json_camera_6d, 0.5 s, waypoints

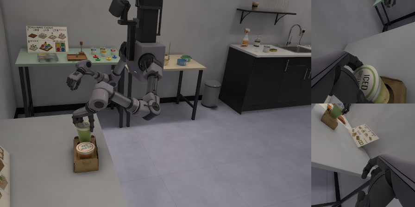R -591 -93 1860, -33 94 14, -22 7 -97, 16, tips 15 25 108, 23 68 110, 5 44 75, -11 40 66, -27 37 60. L -363 116 1325, -13 89 44, 87 32 -38, 77, tips 15 1 124, 24 -90 126, 5 -90 126, -12 -42 56, -28 -40 52. Base. Camera 855, 9 -90 -42
{"right": {"position": [-0.591, -0.093, 1.860], "rotation": [0.919, 0.348, -0.183, -0.219, 0.066, -0.973], "gripper": 0.016, "thumb": [0.015, 0.025, 0.108], "index": [0.023, 0.068, 0.110], "middle": [0.005, 0.044, 0.075], "ring": [-0.011, 0.040, 0.066], "little": [-0.027, 0.037, 0.060]}, "left": {"position": [-0.363, 0.116, 1.325], "rotation": [0.478, -0.334, 0.812, 0.868, 0.318, -0.380], "gripper": 0.077, "thumb": [0.015, 0.001, 0.124], "index": [0.024, -0.090, 0.126], "middle": [0.005, -0.090, 0.126], "ring": [-0.012, -0.042, 0.056], "little": [-0.028, -0.040, 0.052]}, "base": [0.000, 0.000, 0.000]}

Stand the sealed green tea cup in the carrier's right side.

{"right": {"position": [-0.590, -0.093, 1.860], "rotation": [0.920, 0.347, -0.184, -0.219, 0.066, -0.973], "gripper": 0.016, "thumb": [0.015, 0.025, 0.108], "index": [0.023, 0.067, 0.110], "middle": [0.005, 0.044, 0.074], "ring": [-0.011, 0.041, 0.066], "little": [-0.027, 0.037, 0.060]}, "left": {"position": [-0.367, 0.155, 1.343], "rotation": [0.478, -0.334, 0.812, 0.869, 0.317, -0.381], "gripper": 0.062, "thumb": [0.015, -0.011, 0.126], "index": [0.024, -0.082, 0.126], "middle": [0.005, -0.085, 0.125], "ring": [-0.012, -0.042, 0.056], "little": [-0.027, -0.040, 0.051]}, "base": [0.000, 0.000, 0.000]}
